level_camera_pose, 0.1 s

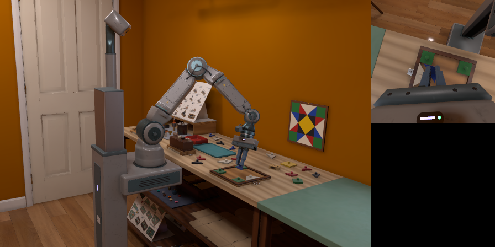R 266 521 1580, -24 92 -31, -80 -1 60, 12. Base. Camera 604, 1 21 98, 100 -2 0
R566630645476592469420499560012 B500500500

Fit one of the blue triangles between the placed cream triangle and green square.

R569636641476592469420500560000
